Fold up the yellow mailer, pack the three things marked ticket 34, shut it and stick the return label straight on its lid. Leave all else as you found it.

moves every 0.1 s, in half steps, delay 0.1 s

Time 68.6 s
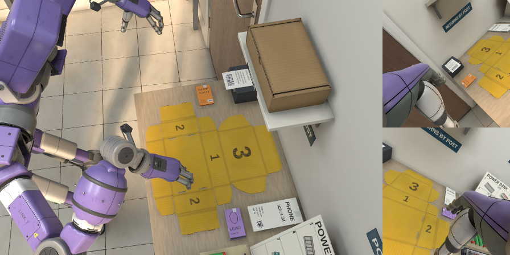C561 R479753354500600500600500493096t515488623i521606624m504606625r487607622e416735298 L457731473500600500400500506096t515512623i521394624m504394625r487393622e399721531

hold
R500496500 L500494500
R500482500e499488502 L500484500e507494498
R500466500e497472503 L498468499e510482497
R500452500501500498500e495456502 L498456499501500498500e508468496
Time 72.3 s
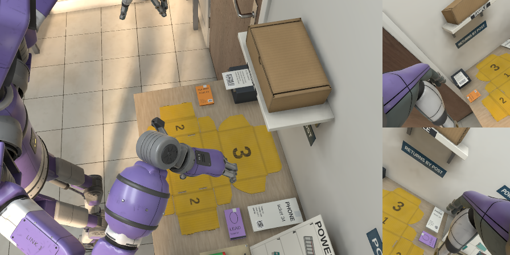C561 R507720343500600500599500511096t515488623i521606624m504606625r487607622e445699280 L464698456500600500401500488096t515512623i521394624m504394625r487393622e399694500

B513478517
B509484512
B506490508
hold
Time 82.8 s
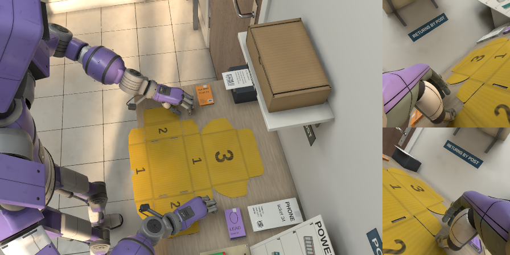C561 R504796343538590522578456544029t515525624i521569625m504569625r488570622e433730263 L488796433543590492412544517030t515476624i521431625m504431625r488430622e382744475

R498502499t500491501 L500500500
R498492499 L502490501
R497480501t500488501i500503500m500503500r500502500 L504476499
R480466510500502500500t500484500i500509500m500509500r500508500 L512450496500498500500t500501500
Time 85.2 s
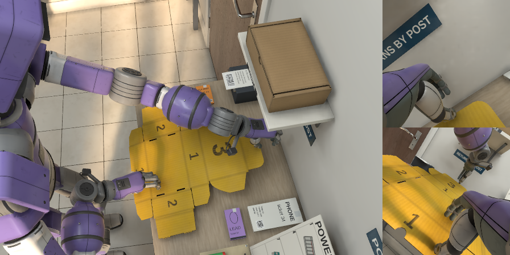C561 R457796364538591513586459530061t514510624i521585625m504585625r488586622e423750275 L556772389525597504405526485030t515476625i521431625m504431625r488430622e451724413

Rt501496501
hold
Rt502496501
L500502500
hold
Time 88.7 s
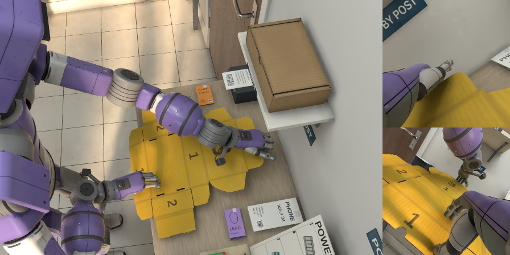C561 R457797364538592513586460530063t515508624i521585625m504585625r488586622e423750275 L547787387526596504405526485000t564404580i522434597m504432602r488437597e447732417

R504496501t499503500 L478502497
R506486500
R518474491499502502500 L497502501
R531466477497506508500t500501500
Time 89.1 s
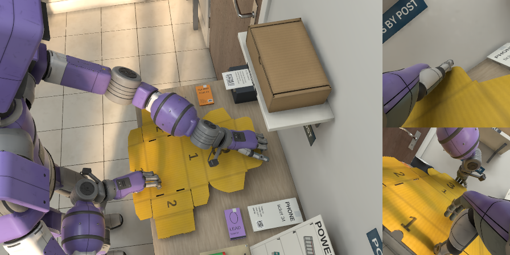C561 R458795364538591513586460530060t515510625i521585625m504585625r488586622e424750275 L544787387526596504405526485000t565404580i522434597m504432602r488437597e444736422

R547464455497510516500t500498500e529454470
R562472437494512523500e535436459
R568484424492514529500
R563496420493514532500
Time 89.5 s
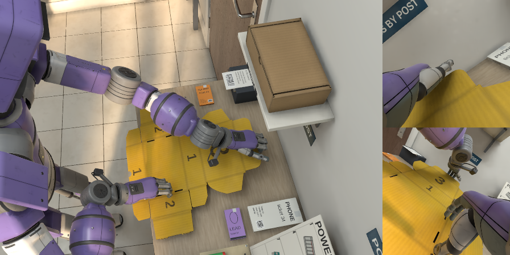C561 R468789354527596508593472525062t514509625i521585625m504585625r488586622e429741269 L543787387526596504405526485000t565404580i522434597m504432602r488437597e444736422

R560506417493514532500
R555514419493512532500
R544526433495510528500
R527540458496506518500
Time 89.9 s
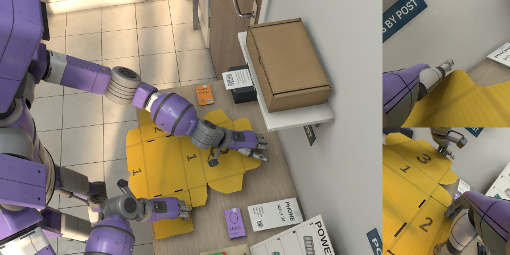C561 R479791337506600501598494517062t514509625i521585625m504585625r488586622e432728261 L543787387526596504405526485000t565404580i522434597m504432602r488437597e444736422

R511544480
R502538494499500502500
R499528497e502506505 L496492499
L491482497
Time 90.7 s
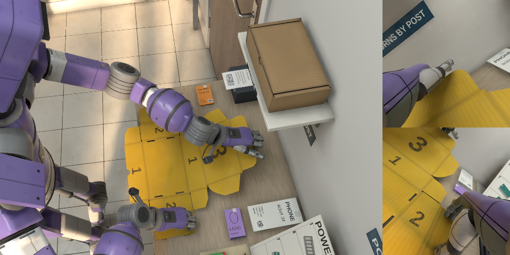C561 R482797333500600500599500516063t514507624i521585625m504584625r488586622e432727261 L538779386526596504405526485000t565404580i522433597m504432602r488436597e443737427

Rt502502500 L429422491e491498545
Rm499502501 L422426488e493496540
L414432485e491498533
Rm499503501 L408438485
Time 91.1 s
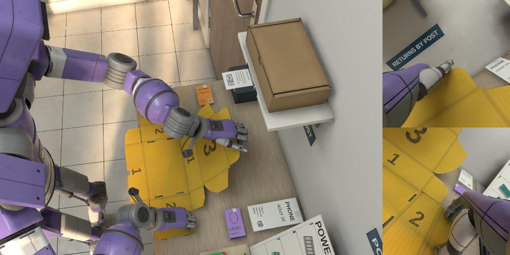C561 R482797333500600500599499516063t514507624i521585625m504584625r488586622e432727261 L523763384527596504405527485000t565404580i523434597m504432602r488436597e440737436

L402446483
L396456483i499500500
L392468482e489512507
Rt503502501 L388480481e489514502
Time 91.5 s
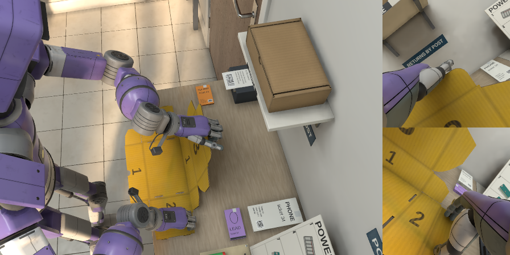C561 R482797333500600500599499516063t514508624i521586625m504585625r488586622e432727261 L502753381527596503405527485000t565404580i523434596m504432602r487436597e437739441

L390492481r500501499
Rm499503502 L388504481
Rt503502501 L399514480e455560466
Ri500499500 L419520485e418596438
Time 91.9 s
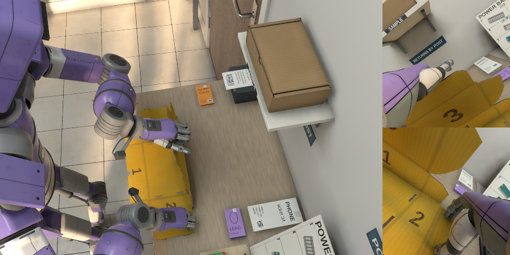C561 R482797333500600500599500516063t514508625i521586625m504585625r488586622e432727261 L479752377527596503405527485000t565404580i522434596m504432602r487436597e434743440

Rt503503500 L436522489e401598430
Rm500504501 L439526492e407576445
L430536489502500501500e420548475
Rt504503500 L416552486e413540494
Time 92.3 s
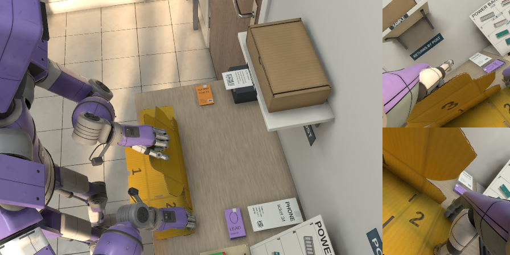C561 R482797333501600500599499516062t515508625i521585625m504585625r488586622e432727261 L465756375526596503405526485000t565404580i522434596m504432602r487437597e416761429

Rm499504501 L410566486e387542497
L415578488e360540501
L448588499501508504500e379520526
L481600513501516511500e419500559
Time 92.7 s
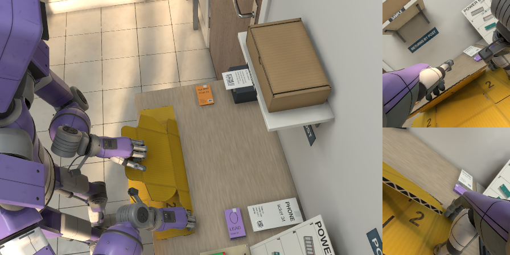C561 R482797333501600500599499516062t515509624i521585625m504585625r488586622e432727261 L448770372526597503404526486000t565404580i522434596m504432602r487437596e394769428

L513596524498520512500e456486572
Rt504502500 L529586527499520510500
L530564523500516506500m501499501r500499501
L525542515499510504500m501499502
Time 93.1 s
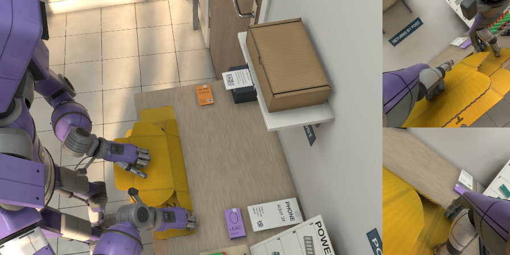C561 R482797333501600500599499516062t515508624i521585625m504585625r488586622e432727261 L449788377519598501402519499000t565404580i522434596m505432601r488437596e382767440

L516522508
L508510503499502502500
R498514499499502502500 Lm500499502
Rt504502501
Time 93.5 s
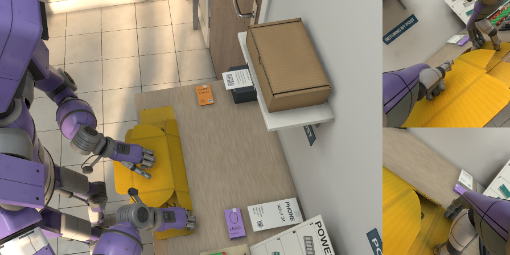C561 R482797333501600500599499516062t515508624i521585625m504585625r488586622e432727261 L451792378518598499402518502000t565404580i522434596m505432601r487436597e383766444

Lm499499502
L502500501
L503488499499498502500m499498502
L504472495500496506500
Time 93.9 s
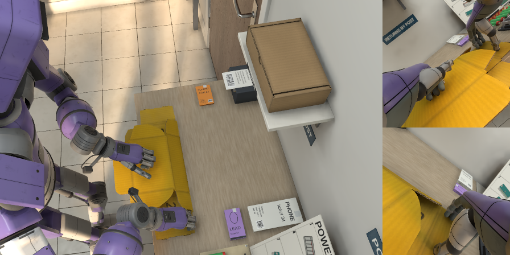C561 R482797333500600500599500516062t515509625i521585625m504585625r488586622e432727261 L451792378518598499402518502000t565404580i522434596m505432602r487436597e383766444

L508442490501494511500
L513414487500492513500e557512444
L527398490501494511500m501501500e578506438
Rt504501500 L543396498500496506500e591494438
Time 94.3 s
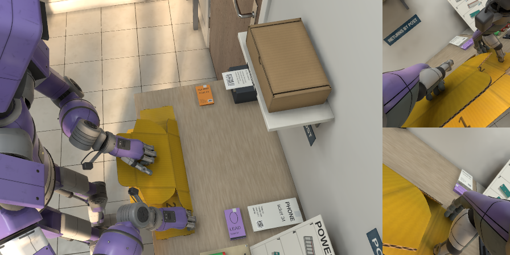C561 R482797333500600500599500516062t515509625i521585625m504585625r488586622e432727261 L453778376511599500401511498000t565404580i522434596m504430604r487436597e389768437

L563402507
L578414514m500501499
L594428522
Rt504499500i500502500m499507501r500502500 L600444530e583458505
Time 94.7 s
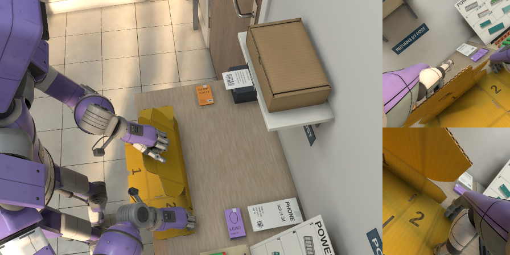C561 R482797333500600500599500516062t515508624i521585625m504585625r488586622e432727261 L466759378509600500400509497000t565404580i522434596m505431603r487436597e408765427

R498504499 L590460552500508500500e567450559
R496490501t504498500i500502500 L573470578500516500500e537454589
R485474506501494498500t500498500m499506501 L545480602501524498500
R470462513502484494500t497499500m500501500 L524490616499532497500
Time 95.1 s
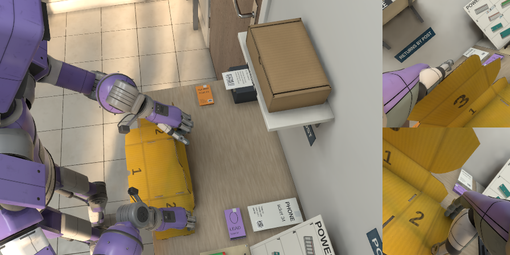C561 R481796333500600500599500516067t519507624i521587625m503591626r487587622e432727261 L483751391508600500400508504000t565404580i522434596m505432603r487436597e422756435

R454470518503474491500m501497499 L503504615496536492500
R442486522506466489500m501496499 L492514611496536488500
R437496525506462489500t499500500 L485522607493536483500
R437498525506464487500m500498500 L480528601492536480500t501501500
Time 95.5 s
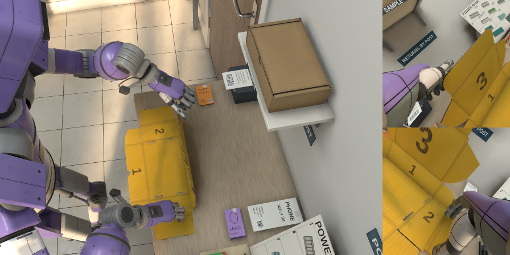C561 R472791337506600503594493535067t516507624i521587625m504589625r487587622e428723257 L484752414514599495405515529000t565404580i522434596m505432603r487436597e409753457

R434498532506466487500 L479528592492534480500t500501500
R432500544507468486500 L482526585493532483500
R438508565508482482500 L487520563494524487500
R444516584511496480500e495586545 L492514542496514492500
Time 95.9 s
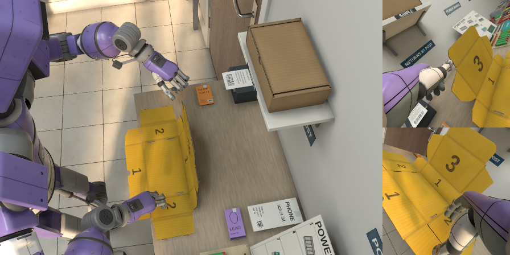C561 R459790345515598510582482555066t515507624i521587625m504587625r487587622e423723254 L480757432524596485417528548000t565405580i522434596m505432603r487436597e386748471

R453518589513508481500 L496508518499506496500
R460516586510512482500 L500504506
R469512566508510488500
R481508542505506491500
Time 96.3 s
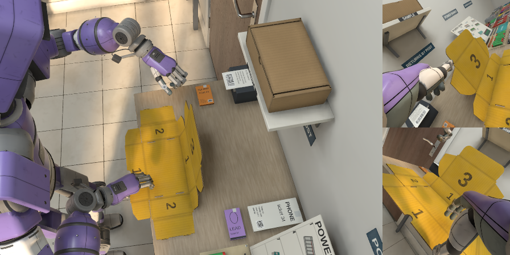C561 R450793363528594517581467549066t515507624i521587625m504587625r487587622e420742265 L479758436527595483420531552000t565405580i522434596m505432603r487436597e381746473

R492504518
hold
hold
R500502500
hold
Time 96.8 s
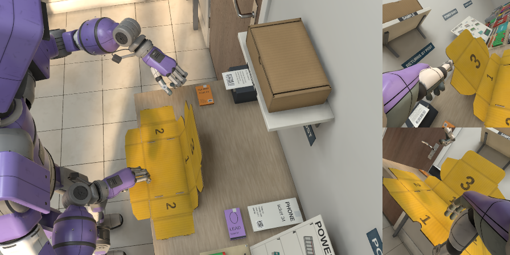C561 R448794366531593518581464547066t515507624i521587625m504587625r487587622e418749271 L479758436527595483420531552000t565405580i522434596m505432603r487436597e381746473

hold
R500500500 L498500499
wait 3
Lt501501501i500499503
Lt510517512i500495515m500497505r500499502
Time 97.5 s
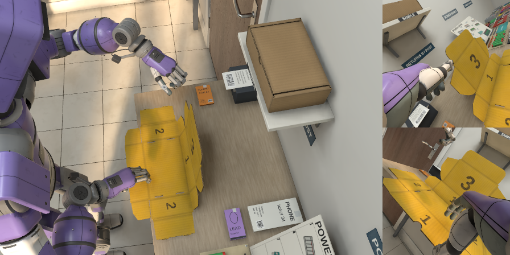C561 R448794366531593518581464547066t515507624i521587625m504587625r487587622e418749271 L479758435527595483420531552000t565405580i522434597m505432603r487436597e381746473

Lt508548530i499480526m500487514r500492512
Lt484576542i499467524m499475519r500476521
Lt446584533i499471512m499468516r500464520
Lt448559516m499478507r500468511
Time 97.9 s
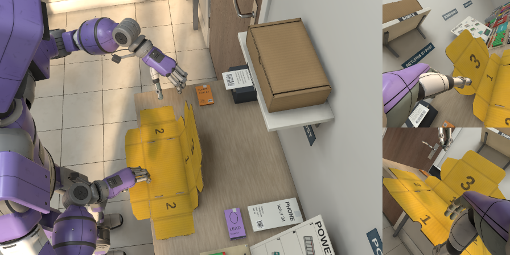C561 R448794366531593518581464547066t515507624i521587625m504587625r487587622e418749271 L479758435526595483420531552038t566462617i521405626m505413621r487420616e381746473

Lt462535500i500494498m500489502
Lt486516497m500495501r500493500
Lt493508498m500497501
hold
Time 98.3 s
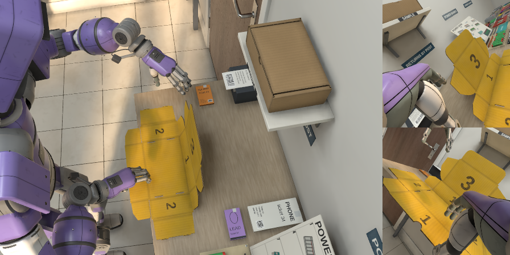C561 R448794366531593518581464547066t515507624i521587625m504587625r487587622e418749271 L479758435526595483420531552096t517511624i521399626m504394625r487394622e381746473

Lr500499500
R500502500 L502502501t499497501i500501500m500503500r500503500
R500514500501502496500 L505512504503500499500t500491502i500506500m500509500r500509500
R502526501504504495500t500501500i500499500r500499500 L509526510508500494500t500486501i500508499m500511499r500511500
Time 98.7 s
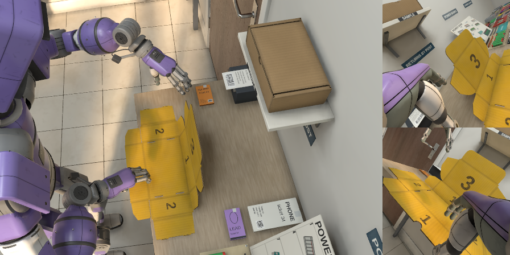C561 R448794366531593518581464547066t515507624i521587625m504587625r487587622e418749271 L479758436527595484420531552096t515511623i521401626m504395626r487395622e381746473

R506538502504504495500t500506500i500496500m500498500e496508507 L516552514515500488500t500488501m500511500r500511500
R510538501504502495500t500503500i500497500m500497500r500498500 L524570517515502482500t500490499i500507499m500512500r500511500
R514530503t500507500i500496500r500498500 L525570507500510481500t500490500i500511500m500512500r500511500
R514520503t500511500i500493500m500496500r500497500 L521560494483520482500t500490500i500513500m500512500r500511500e498524476
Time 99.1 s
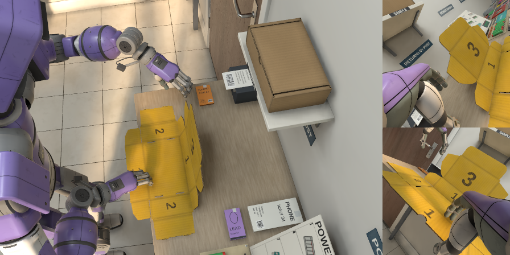C561 R450801367535591520580460544060t516510624i521584625m504585625r488586622e417750272 L483769439535593491424534555069t515495625i521411625m504411625r487410622e379749471

R509514503496502505500t499499500i500499500m500499501r500498500 L518550489474524485500t500489500i500512500m500512500r500512500e510526472
R508510503494504513500t499498500i500499500m500498501r500497500 L521550488472526484500t500490500i500512500m500512500r500512500
R509506505488508521500 L523548489474526485500t500491500i500512500m500512500r500512500
R511504506485512531500t500502499i500497500m500498501r500497500 L522550486472526484500t500490500i500512500m500512500r500512500
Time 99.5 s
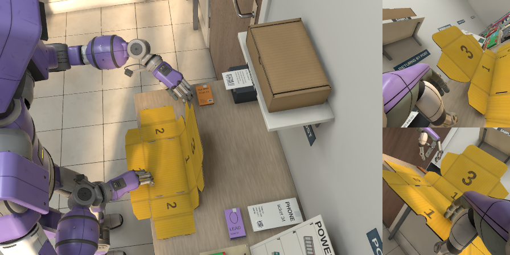C561 R451801368533592518582462543056t515512625i521582625m504583624r488583622e417751273 L487780435542585468439552559041t515483625i521427625m504426625r487425622e381754465

R510502508483514537500t501508499i500496500r500495500 L521546488474524485500t500490500i500512500m500512500r500513500
R509502505482514540500t502524496i500487499m500495500 L519542487477522486500t500489500i500505500m500505500r500506500
R509504505482514540500t503539491i499479497m500491500 L514530490484516490500t500490500i500504500m500505500r500505500
R511506506485514539500t504541488i499477496m500489499e541508541 L508518494489510494500t501490497i500507498m500504499
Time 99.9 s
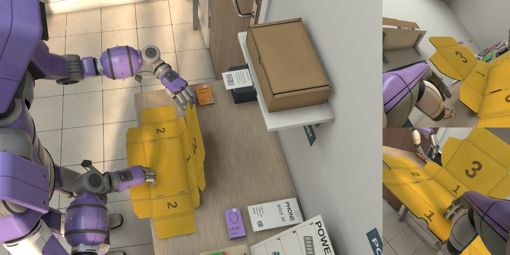C561 R452799369514599507591484537050t515516624i521580625m504581624r488578622e422753279 L491788432543573447455568557017t515471625i521439625m504438625r487438622e391759456

R511508506485514539500t504537488i499474495m500487498r500498500 L505510498t500498500i500502500m500503500
R509510503485514539500t503527490i500474494m500487498r500493500 Lt500493498i500504499m500502499
R504512501485512537500t500510497i500476494m501487497r500490500 Lt501484495i500507497m500504498
R498512499488510534500t499503501i500480496r500491500 Lt500499500i500501500m500501500
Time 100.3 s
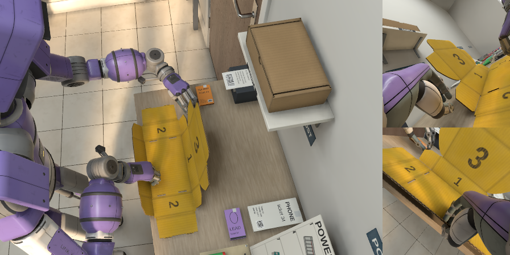C561 R454797371492600499596507528008t517547616i521569624m504569623r488574622e430755287 L492790431543570443458571556005t516463623i521443625m504441625r487440622e396759454

R497512501489508532500t499502500i500485497m500492498r500493500 Lt499507502i500496502m500498501
R499512502492508531500t500503500i500491499m500498501r500497500 Lt499509503i500495502
R502510501493508532500t500502500i500496500m500503502
R502510501494508530500t501506498i500496500m500503502r500501501
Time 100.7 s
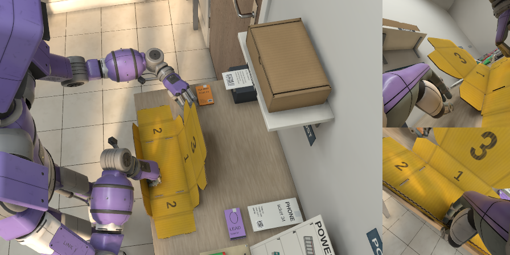C561 R455797371474597495594526520004t516541620i521559623m504562622r488565621e434755293 L492790431543571443458571556009t515465624i521441626m504441625r487440622e395759454

R502512501494506530500t501509496i500496499m500502501r500502501
R502514501495504528500t502512494i500495498m500501500
R499514502496502524500t502513494i500495498
R497514501495502520500t503517493i499488497m500497501r500497501
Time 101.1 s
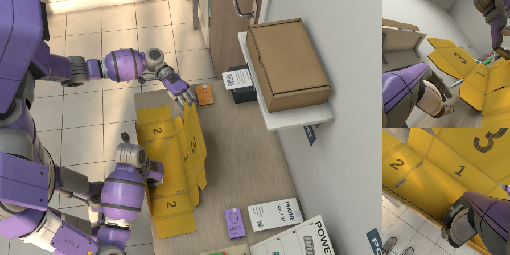C561 R456797371458591493589542515003t515542620i521558623m505560621r488563621e436755297 L492790431543571443458571557010t515466625i521441626m504440625r487440622e395759454

R496514501t503518492r500496501
Rt503518492m500498501
Rt503516494m500498501r500496500
Rt502511497i500494498m500501502
Rt501505499i500497499m500502502
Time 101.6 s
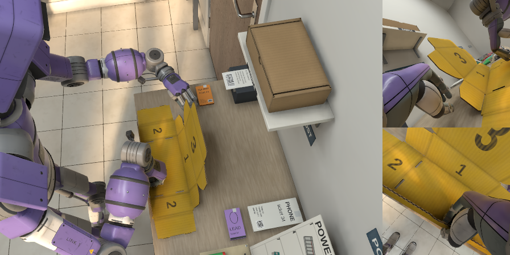C561 R457797371455589493588546514001t515541621i520556623m504557621r488559622e438755299 L492790431543571443458571557010t515466625i521441626m504440625r487440622e395759454

R490514499t501501500i501500500m500504502
Rt501498501i500501501m500505503 L497504497
R490514499500500506500t501497501i500502501 L489510490500498500500
Rt500497501i500503501m500506503 L472514482500494500500
Rt500497501i500504501 L453512478500492500500
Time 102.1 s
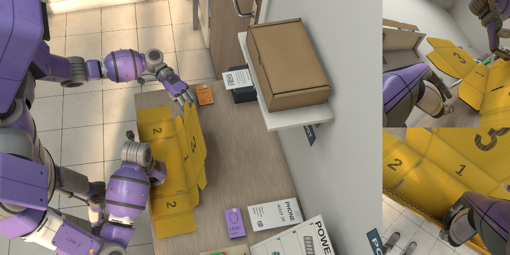C561 R457797371455589493588546513005t515537623i520556624m504557622r488558622e438755299 L491791430543571444457571556010t515466625i521441626m504440625r487440622e394760454

L442504472500490500500
Rt500499500 L441496463500490500500
Ri501504502 L452494456500486500500
L466494450500480500500
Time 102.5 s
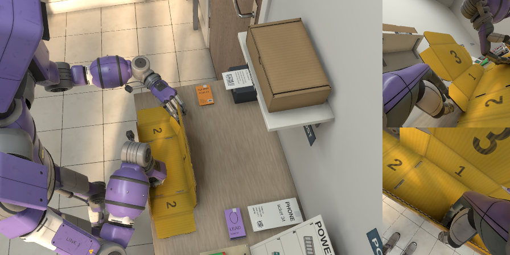C561 R457797371455589493588546513010t515532624i520557623m504558622r488558622e438755299 L481791425546571447454571553010t515466625i521441626m504440625r487440622e379763451

Rt501502500 L483494452500474500500
Rt501504500i500503501 L491496452498468499500i500499500
L497500454500464500500e448508453
Rt500503499 L501502454500464500500e457506452
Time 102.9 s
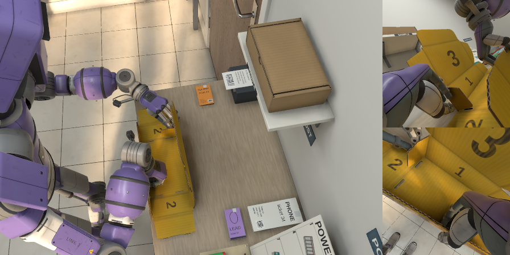C561 R457797371455589493588546513010t515532624i521556624m504557622r488557621e438755299 L476790416555571456444571544010t515466625i521442625m504440625r487440622e366765443

R490514499t500501499i500504501 L510502459501466498500i500498500
L515504463500468500500
Rt500499500 L515504474500474500500
Rt500503500i500502501m500505503 L512502483500482500500i501498501e496506469
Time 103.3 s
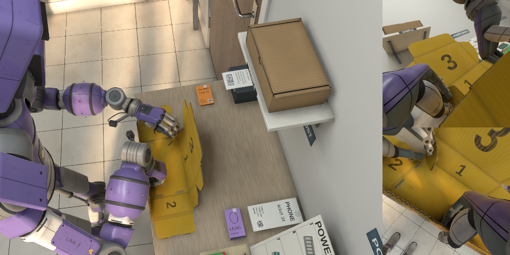C561 R457797371455589493588546513010t515533623i521557623m504558622r488557621e438755299 L478791408564571471436571529010t515466625i521441625m504440625r487440622e359767433

Rt501507499i500500501m500504503 L507500492500490500500e498502487
Rt501509498m500503502 L504500495e499500497
Rt501506498
Rt500501500r500499500 L500502500
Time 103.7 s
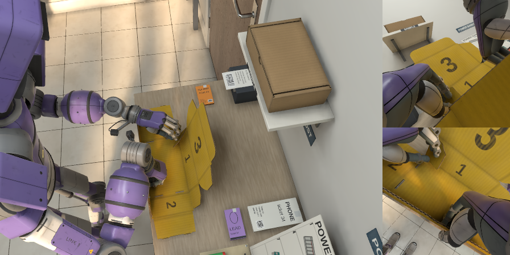C561 R457797371455589493588546513006t516536623i521556624m504558623r488557621e438755299 L479790406567571476433571523011t515466625i522440626m504440625r487440622e359768428

Rt499498501i500503501m500504502
Rt499497501m500505502
L499500504500504500500i499500500
Ri500504501 L498500512500510500500
